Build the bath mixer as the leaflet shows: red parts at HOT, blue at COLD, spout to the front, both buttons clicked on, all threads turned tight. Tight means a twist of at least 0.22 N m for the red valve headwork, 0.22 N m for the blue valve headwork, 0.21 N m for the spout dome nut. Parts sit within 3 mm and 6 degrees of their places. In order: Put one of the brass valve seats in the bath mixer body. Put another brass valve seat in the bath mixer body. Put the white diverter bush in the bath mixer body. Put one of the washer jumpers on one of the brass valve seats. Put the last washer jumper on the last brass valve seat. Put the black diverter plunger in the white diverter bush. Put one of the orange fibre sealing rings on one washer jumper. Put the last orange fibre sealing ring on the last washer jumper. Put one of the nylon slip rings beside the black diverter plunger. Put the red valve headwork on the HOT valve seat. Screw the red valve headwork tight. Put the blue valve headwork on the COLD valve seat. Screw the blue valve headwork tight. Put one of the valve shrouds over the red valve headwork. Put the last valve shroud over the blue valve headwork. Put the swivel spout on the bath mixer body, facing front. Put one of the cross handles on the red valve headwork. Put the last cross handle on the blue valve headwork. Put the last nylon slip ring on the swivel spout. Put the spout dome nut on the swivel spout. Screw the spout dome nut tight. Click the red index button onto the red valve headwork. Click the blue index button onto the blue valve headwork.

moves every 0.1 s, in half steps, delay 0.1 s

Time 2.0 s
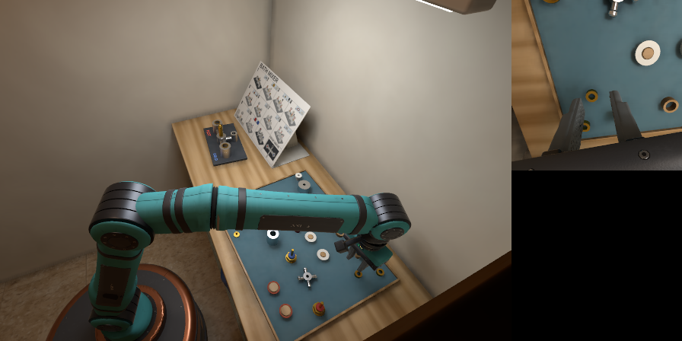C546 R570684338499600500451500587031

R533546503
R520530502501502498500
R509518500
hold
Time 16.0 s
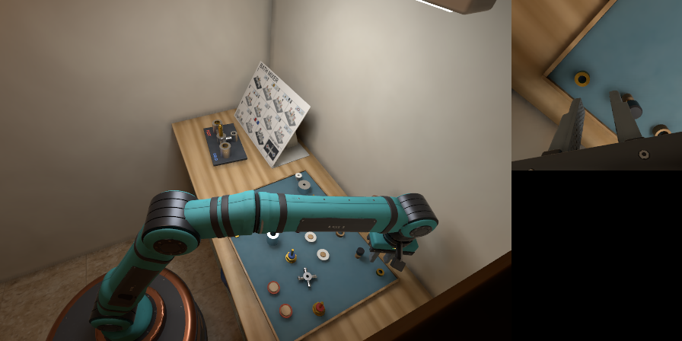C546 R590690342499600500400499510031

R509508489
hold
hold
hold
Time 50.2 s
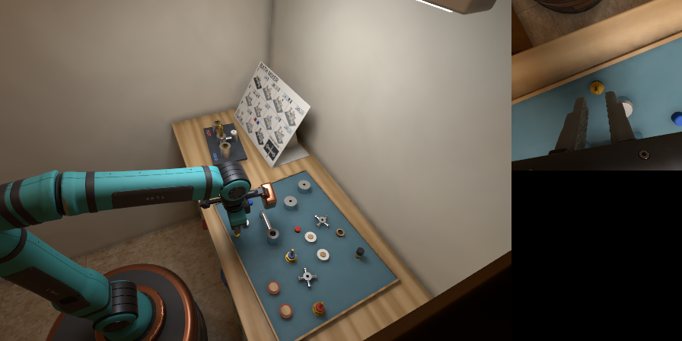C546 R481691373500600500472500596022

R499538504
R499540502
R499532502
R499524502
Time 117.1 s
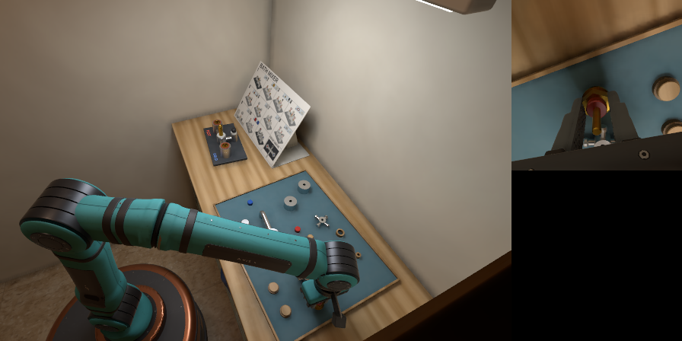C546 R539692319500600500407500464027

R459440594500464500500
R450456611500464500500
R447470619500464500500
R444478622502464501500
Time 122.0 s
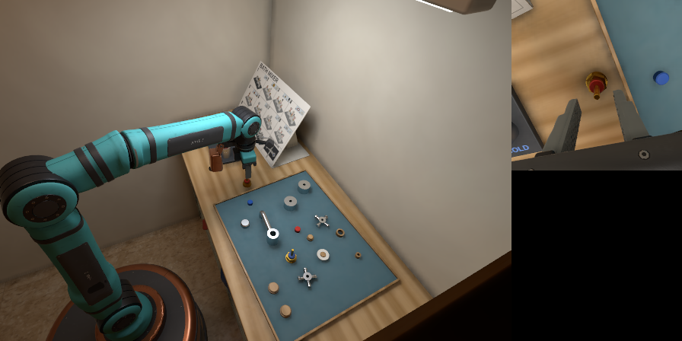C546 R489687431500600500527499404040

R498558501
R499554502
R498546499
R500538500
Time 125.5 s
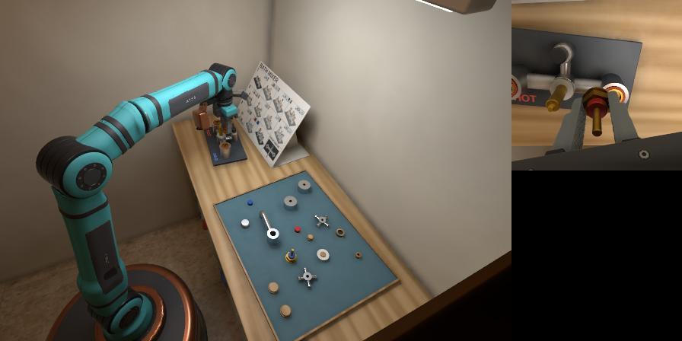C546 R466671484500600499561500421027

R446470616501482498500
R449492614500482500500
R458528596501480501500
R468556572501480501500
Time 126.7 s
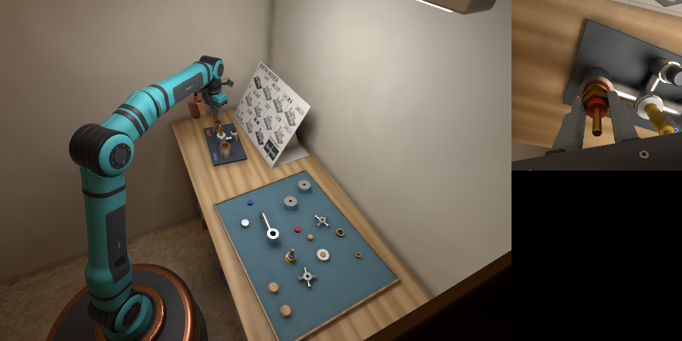C546 R454680512500600500576500435027

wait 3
R499498498
hold
hold
R497508497
R496518498
R496522498
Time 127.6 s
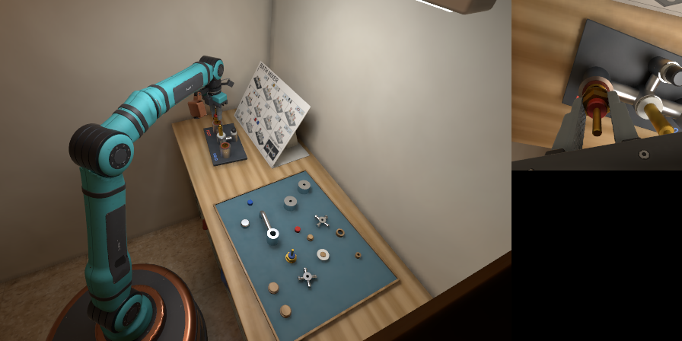C546 R454681511500600500576500435027

R497516500
R499510498
R499506498
R499504498
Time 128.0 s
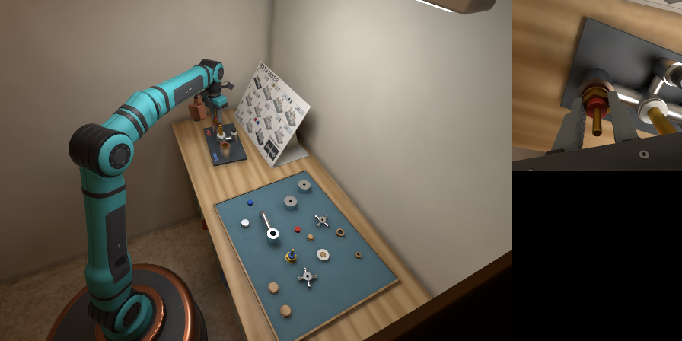C546 R453684511500600500576500435027

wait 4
R499500498
R499502498
hold
hold
R499502498500546500500
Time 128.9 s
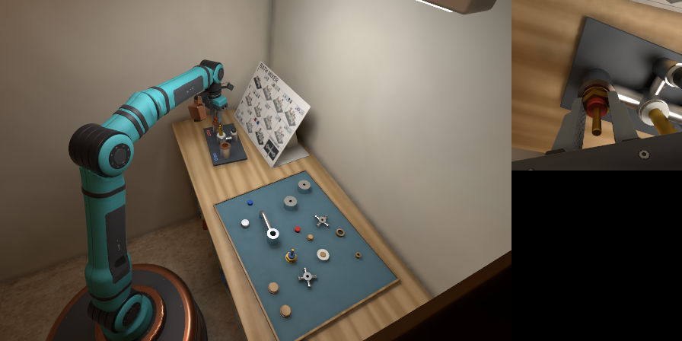C546 R453684512500600500576500435027

R499502498500592500500
R499502499500628500500
R498502499500638500500
R498502499500640500500
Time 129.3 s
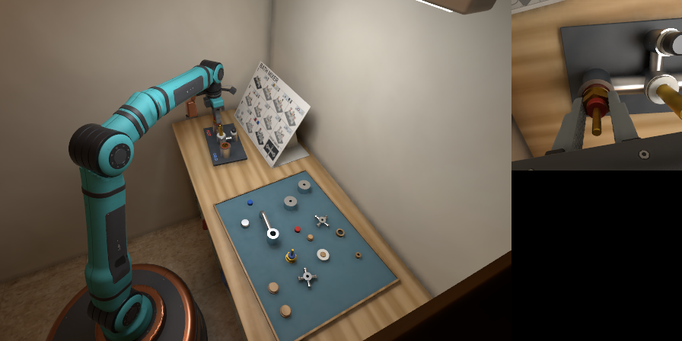C546 R453684512500600500524500403027

R500502498500638500500
R500502498500636500500
R500502498500636500500
R499502498500638500500
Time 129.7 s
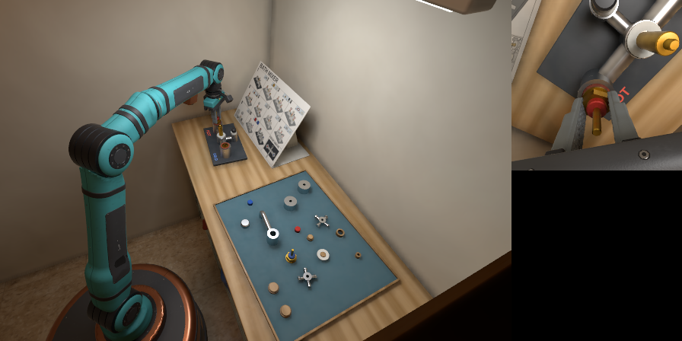C546 R453684511500600500444500417027

R499502498502638499500
R499502499500640500500
R498502499500640500500
R498502499500638500500
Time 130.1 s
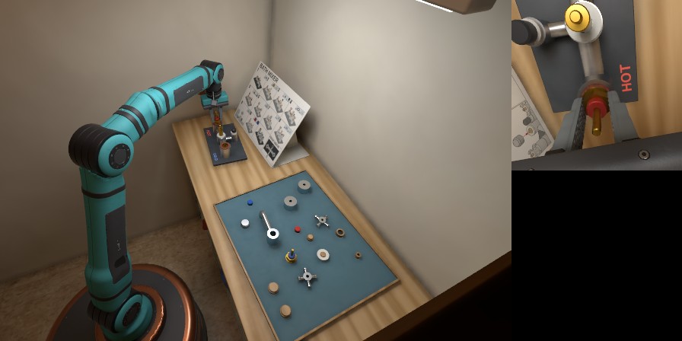C546 R453684511500600500401500486027

R500502500500636500500
R500500498500634500500
R499500498500636500500
R499500498499638498500
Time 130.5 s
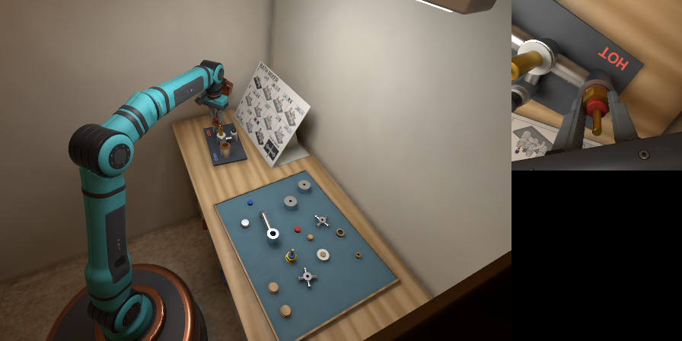C546 R453684511499600501422499562027

R499500498499640498500
R498500499500640500500
R498500499500638500500
R501500498500638500500
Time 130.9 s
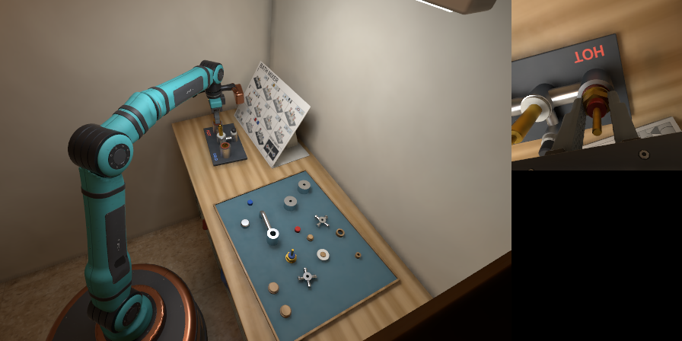C546 R453684512500600501494499600027

R500500498500638500500
R500500498500636500500
R499500498498636501500
R499500498498636501500
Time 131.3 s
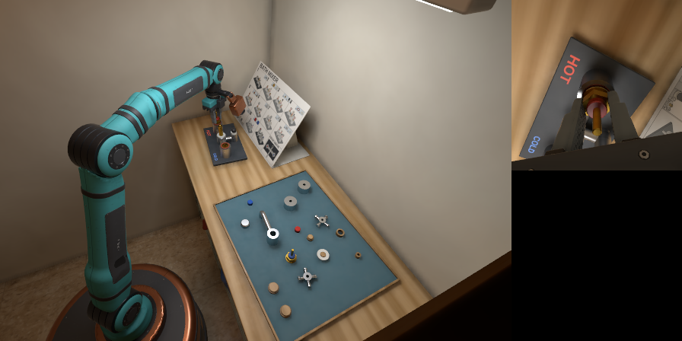C546 R453685512500600501569499572027

R499500499499638501500
R498500499499638502500
R499500497499618502500
R498500498500574502500
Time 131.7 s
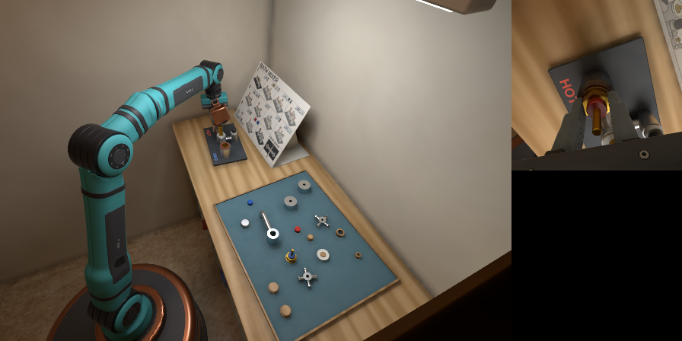C546 R453685512500600500600500500027

hold
R500500498500508500500
R500500498500502500500
hold
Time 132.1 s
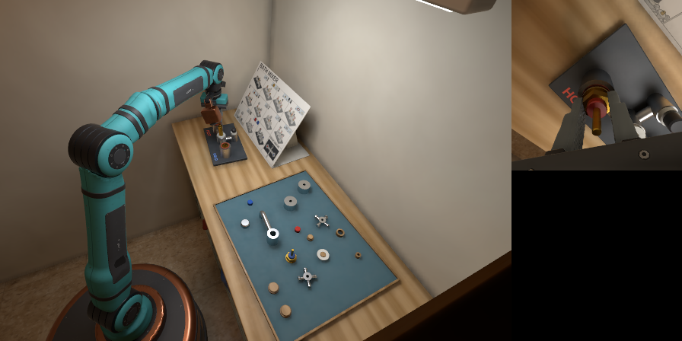C546 R453685512500600500599500485027

hold
R498500498
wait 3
R498500498500500500513
hold
hold
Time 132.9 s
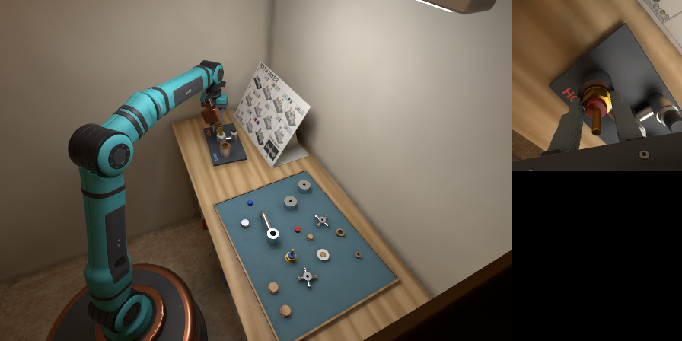C546 R453685511500600500599500485040

hold
R500500500500486500500
R500500500500446500500
R500500498500404500500
R498500498500376500500
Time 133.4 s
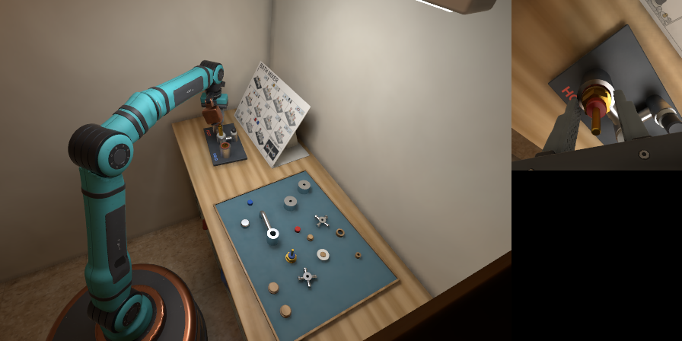C546 R453685511500600500600500502040

R498500500500366498500
R498500499501364498500
R498500499501362498500
R498500499500362500500
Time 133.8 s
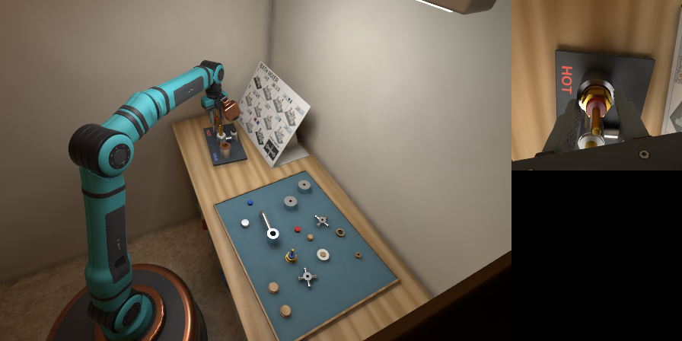C546 R453685511500600500569500573040

R497500500500362500500
R497500499502362499500
R498500499501362498500
R498500498502362498500
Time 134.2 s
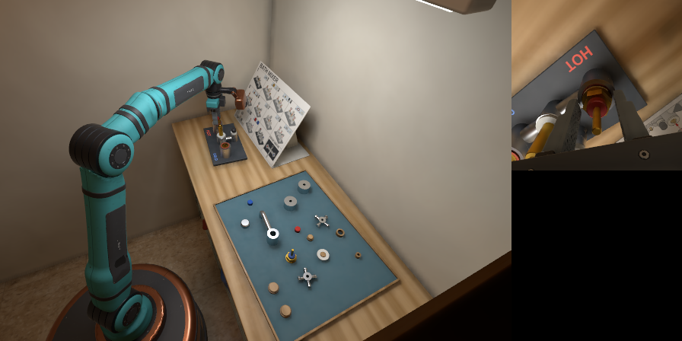C546 R453685511500600500492500600040

R498500500500362498500
R498500499500362500500
R498500499500362500500
R499500499500362500500
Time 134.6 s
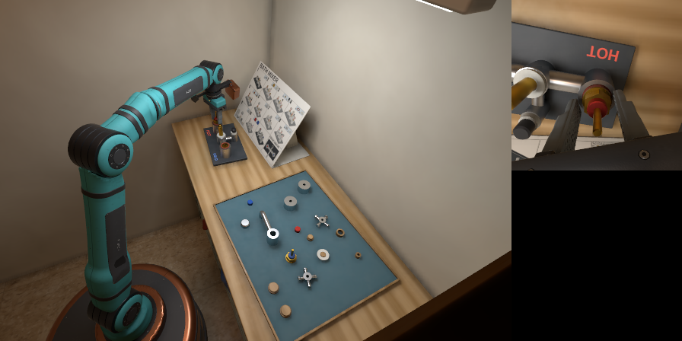C546 R453685511500600500421500561040

R500500500500362500500
R498500501500362500500
R498500500500362500500
R498500500500362500500
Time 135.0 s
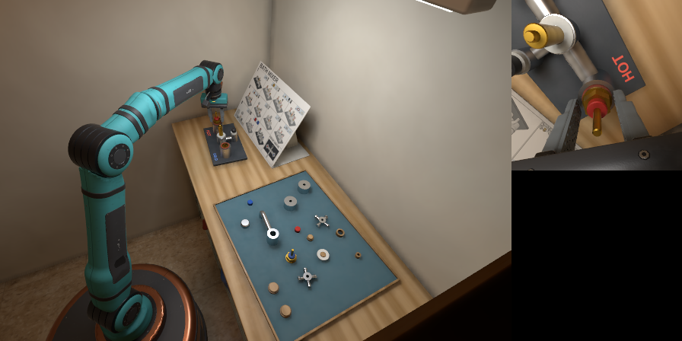C546 R453685511500600500401500483040

R499500498500362500500
R498500499500362500500
R498500499500362500500
R499500498500362500500
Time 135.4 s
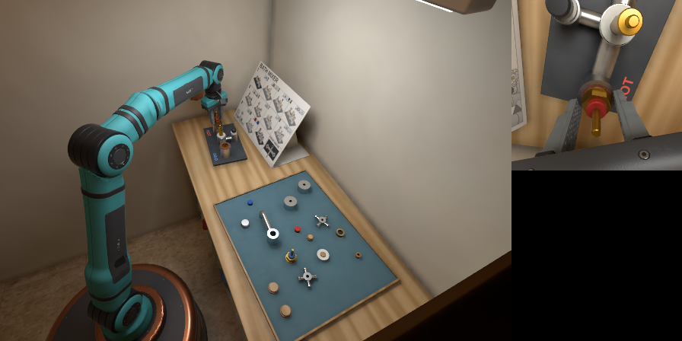C546 R453685511500600501446501416040

R499500498497362499500
R498500501498368499500
R498500500498404500500
R498500500500448500500
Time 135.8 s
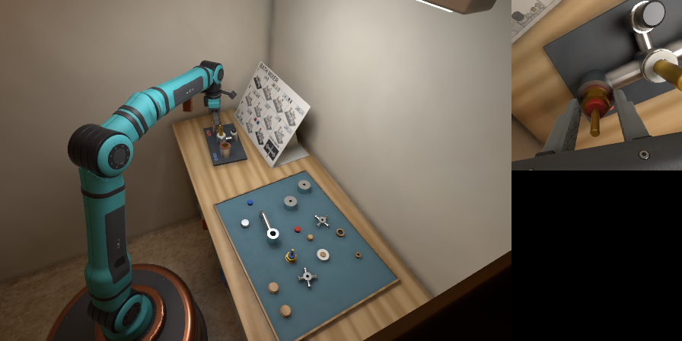C546 R453685511500600500524500403040

hold
hold
hold
R498500499500502500476
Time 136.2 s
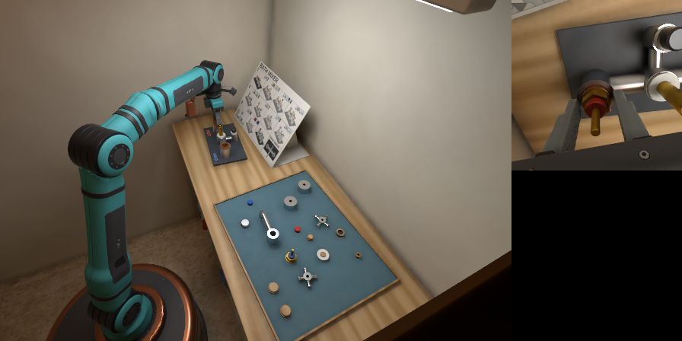C546 R453685511500600500538500407040

R498500499500508500500
R498500499500546500500
R498500499500590500500
R498500499500624500500
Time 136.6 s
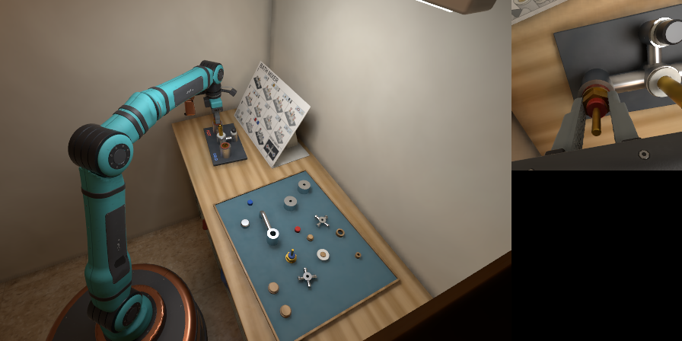C546 R453685512500600500516500401027

R498500498500636500500
R498500498500640500500
R500500498500638500500
R499500498500638500500
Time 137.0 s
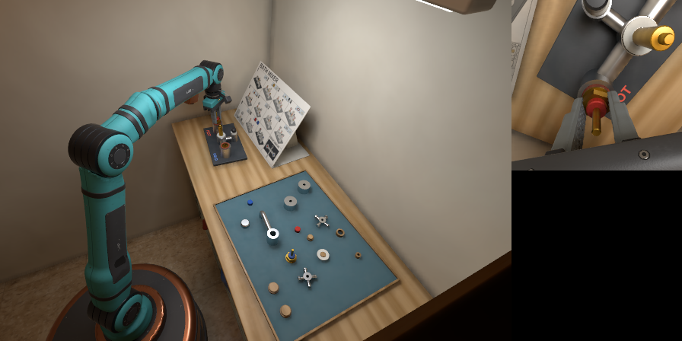C546 R453685512500600500438500421027

R499500498500638500500
R498500499500638500500
R498500499500638500500
R498500499502638501500
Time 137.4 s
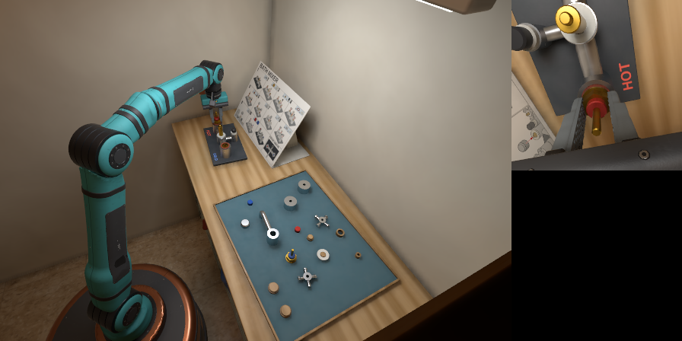C546 R453685511500600500400500493027

R498500498502638500500
R500500498500638500500
R499500498500638500500
R499500498500638500500
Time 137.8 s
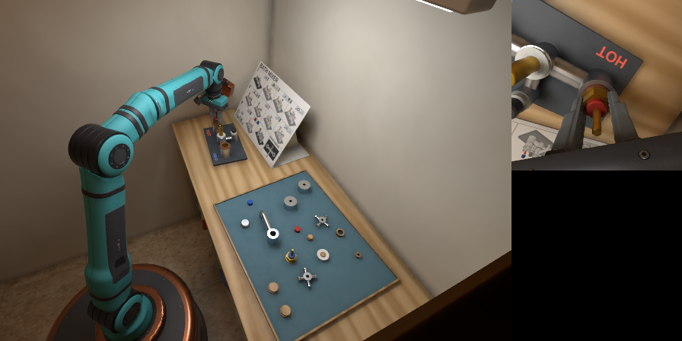C546 R453685512500600500427500569027

R499500499500638500500
R498500499500638500500
R498500499500638500500
R498500498500638500500
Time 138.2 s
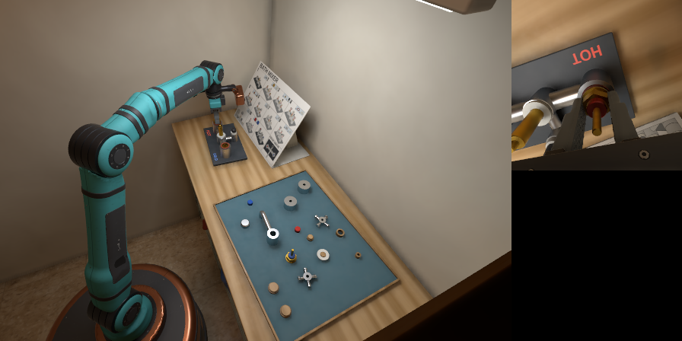C546 R453685512500600501502499600027

R500500498500638500500
R500500498500634500500
R499500498498608501500
R499500498498578501500
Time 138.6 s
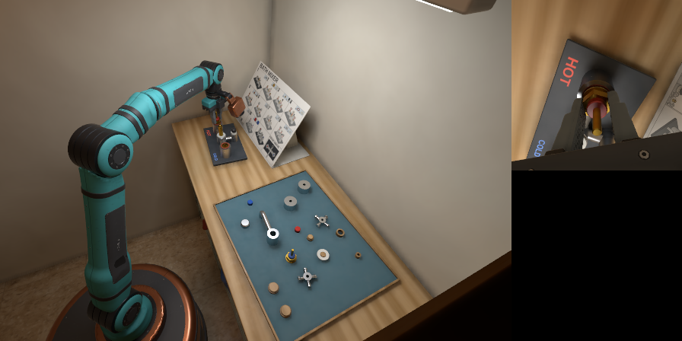C546 R453685512500600501572499569027

R499500499500556500500
R498498499500546500500
R498498499498544499500
R498498499498544499500
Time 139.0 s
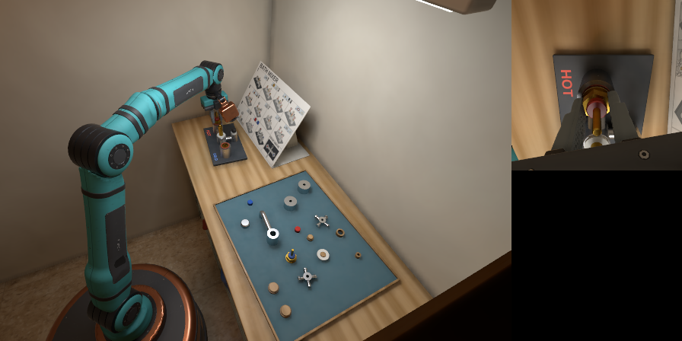C546 R453685512500600501590500544027

R499498497500564500500
R499498497500594500500
R499498498500596500500
R498498498500566500500
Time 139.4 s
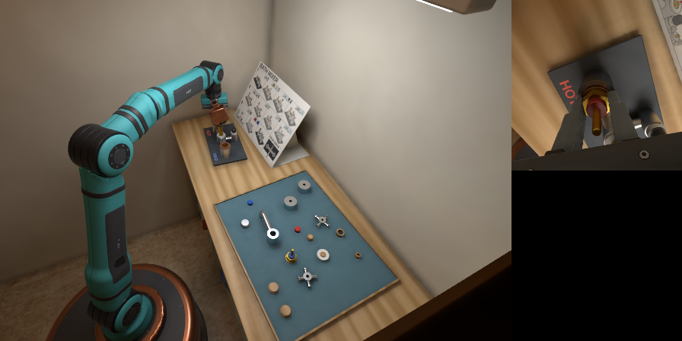C546 R453685512500600500600500498027

hold
hold
hold
hold
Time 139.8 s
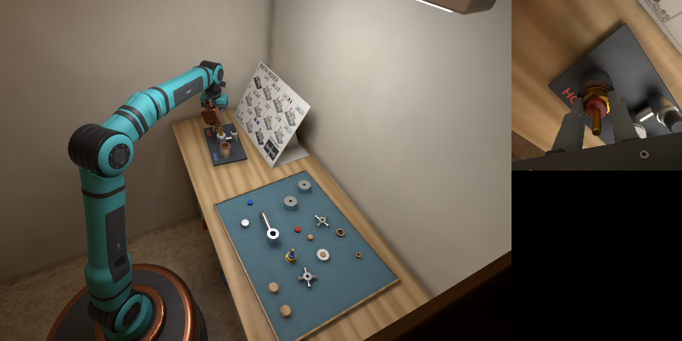C546 R453685512500600500599500485027

R500498498500498500513
hold
hold
hold
R498502500500476500500
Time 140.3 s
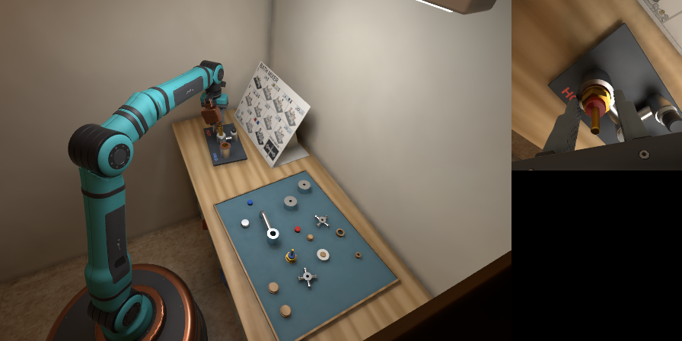C546 R454685511500600500599500486040

R498502500500432500500
R498500500500390500500
R498500500500368500500
R498500500500362500500
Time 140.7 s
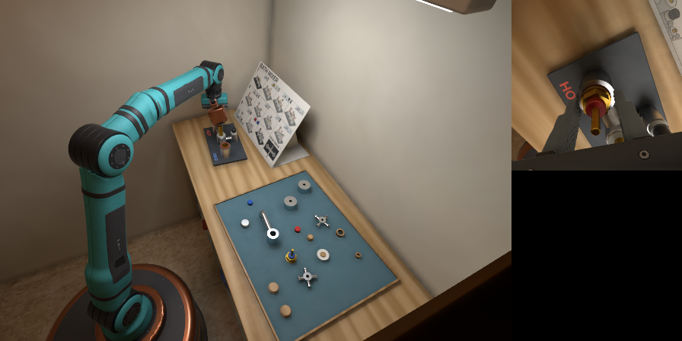C546 R453685511500600500596500528040

R498500499501360498500
R498500499501360498500
R499500499501360499500
R497500499499362498500
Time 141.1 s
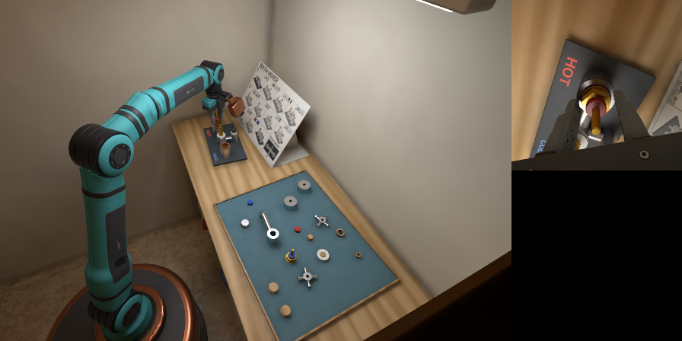C546 R453685511500600500544500590040

R497500499499362498500
R498500498500360500500
R498500498500360500500
R498500499500360500500
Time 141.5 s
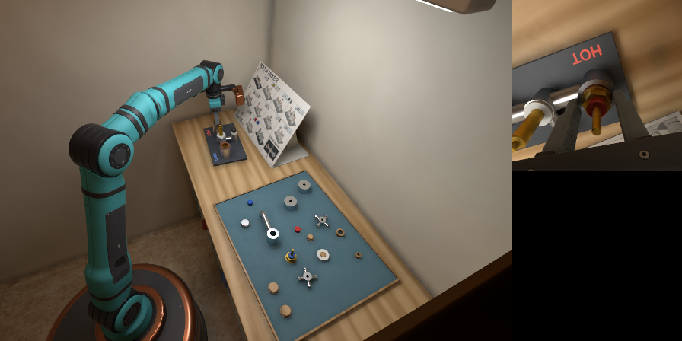C546 R453685511500600500462500593040

R497500501500362500500
R498500499502362501500
R499500498501362502500
R499500498500360500500
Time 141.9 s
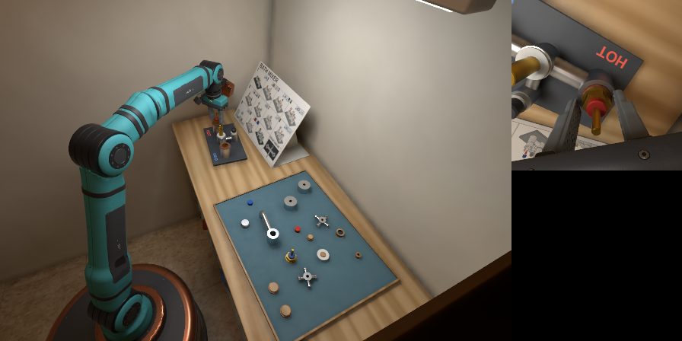C546 R453685511500600500406500534040

R498500500500360500500
R498500500500360500500
R498500500500362500500
R498500499500386500500
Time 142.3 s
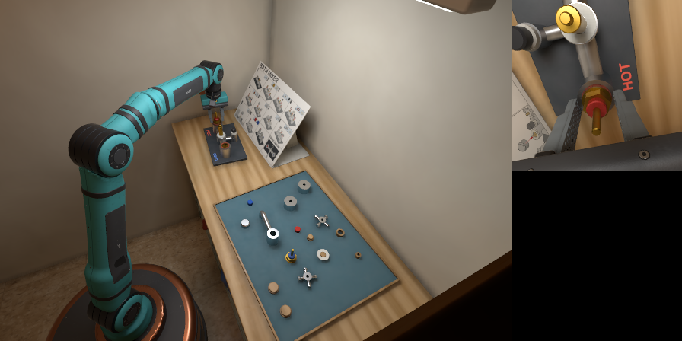C546 R453685511500600500412500453040

R498500499500430500500
R499500499500472500476
hold
hold
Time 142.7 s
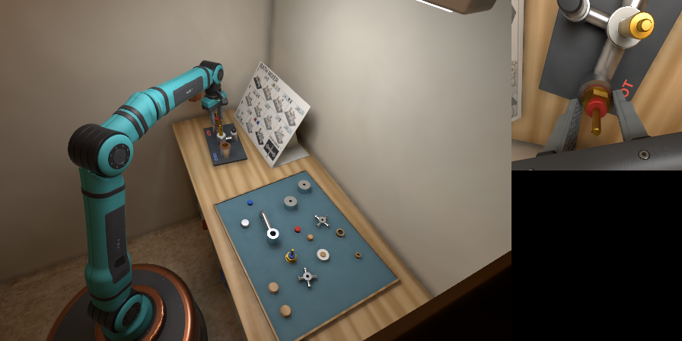C546 R453685511500600500438501421027

hold
R499500498500526500500
R499500498500570500500
R499500498500610500500
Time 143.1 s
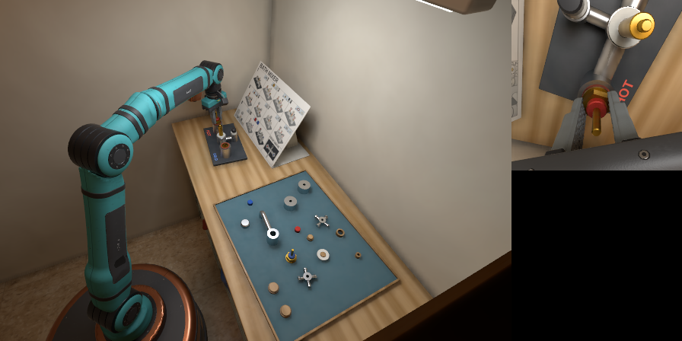C546 R453685511500600500432501426027

R499500499500632500500
R498500499500638500500
R498500499500638500500
R498500500502638500500
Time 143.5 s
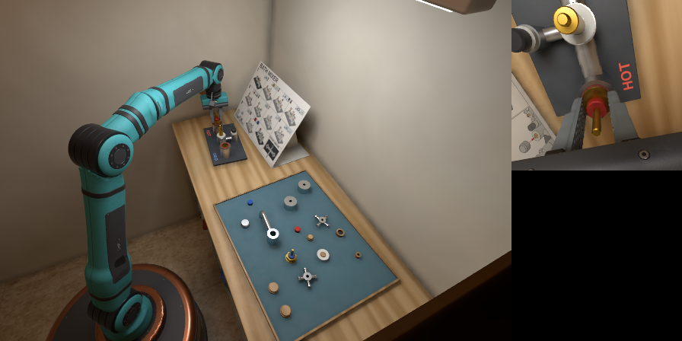C546 R453685511500600500400500495027

R498500500502638500500
R500500500502640499500
R500500500500640500500
R499500498500640500500
